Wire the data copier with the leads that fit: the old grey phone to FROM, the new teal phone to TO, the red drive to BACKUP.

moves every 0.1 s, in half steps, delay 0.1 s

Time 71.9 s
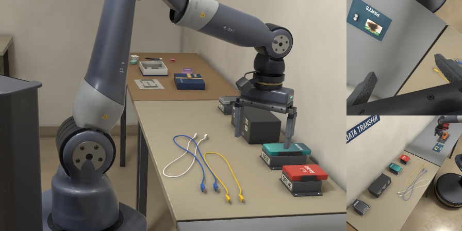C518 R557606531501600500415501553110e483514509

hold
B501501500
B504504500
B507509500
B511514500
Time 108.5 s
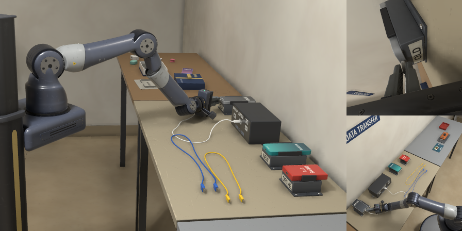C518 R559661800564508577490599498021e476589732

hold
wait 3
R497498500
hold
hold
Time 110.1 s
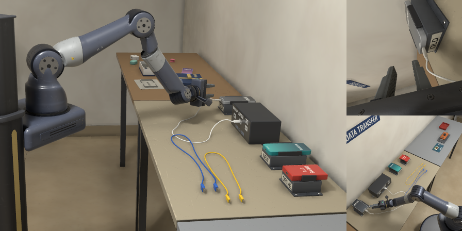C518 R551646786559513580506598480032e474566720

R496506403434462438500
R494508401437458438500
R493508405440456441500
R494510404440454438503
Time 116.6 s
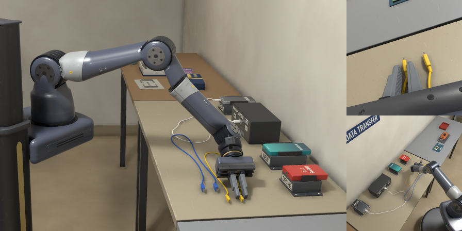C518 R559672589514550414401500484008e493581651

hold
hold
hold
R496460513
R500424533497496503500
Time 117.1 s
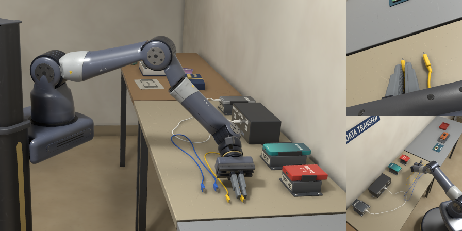C518 R558669590514550414401500484007e493579651

R505428568491478519500
R506460599480460539500
R509476616472448548500
R511482623469444548500
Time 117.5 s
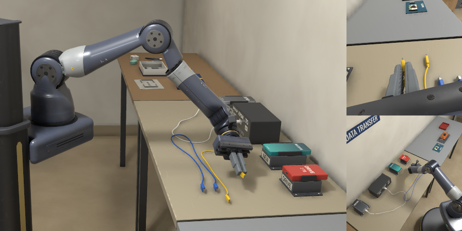C518 R560658609526543413412473461007e491568663

R511484626467444546500
R511484628466444545500
R511482628463444542500
R510484630460444539500
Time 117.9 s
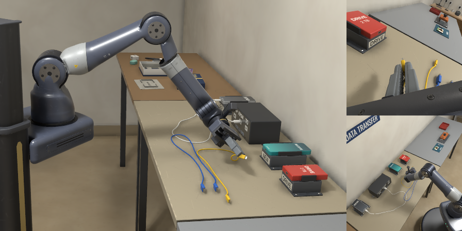C518 R563655637548533419449436443007e488565679

R510484630459444535500
R511484628458446530500
R511484628458448524500
R510484630457450523500
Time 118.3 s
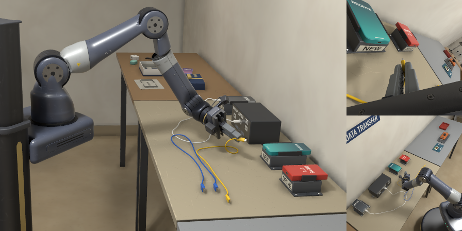C518 R565652666572524435489411455007e485564692

R510484633455450518500
R510484633454452514500
R508484631454454508500
R508484626456456506500
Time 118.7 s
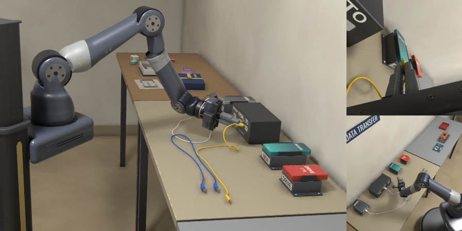C518 R568648695589514457510401489007e481565704

R504490575475474504500
R501496525492490500500
hold
hold
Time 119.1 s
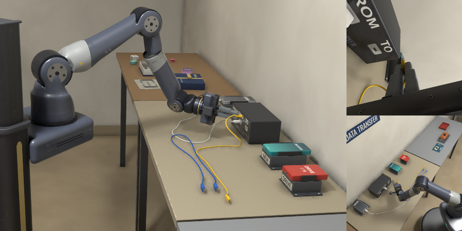C518 R568647705594510467512401503007e480566707

hold
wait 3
R500498497
hold
hold
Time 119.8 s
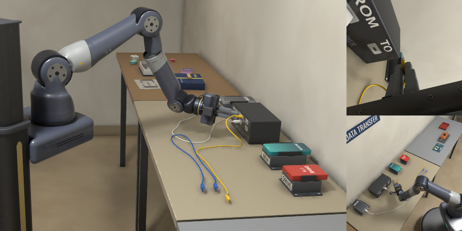C518 R568647705594510467512401502007e480566707

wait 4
R499522510
R501544520
R499552524
R499548524
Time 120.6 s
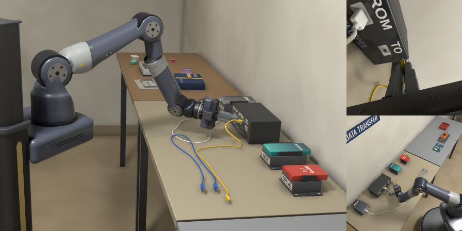C518 R569655708594510467512401502007e481573710

R503536517
R507520507
R504508501
hold
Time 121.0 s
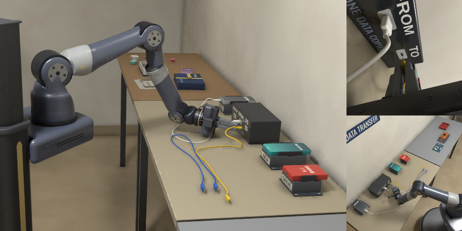C518 R570661711594510467512401502007e482579712

hold
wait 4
R501498501
R506498503
R507498504
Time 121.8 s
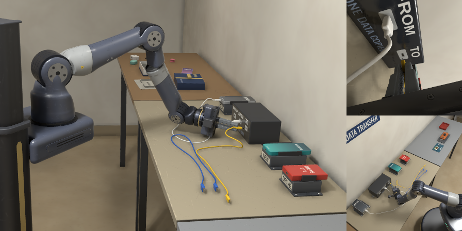C518 R570661711594510467512401502007e482579712

R509498503
R508498500
R507498496
R505498494
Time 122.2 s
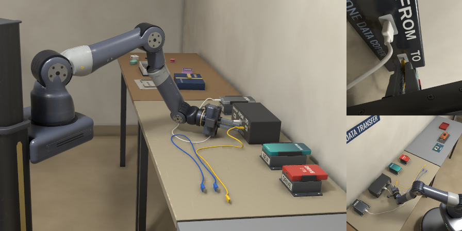C518 R572661712594510467512401502007e483580711

R505498494
R507498496501502499500
R510500498
R513500501501500496500
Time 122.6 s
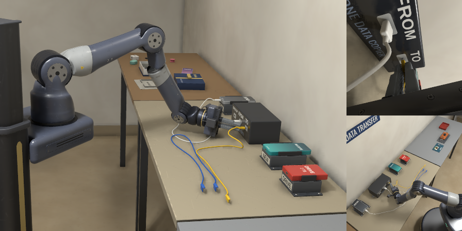C518 R573661711594510467511401502007e483581711

R516500501
R517500499501500496500
R517498499
R520498502
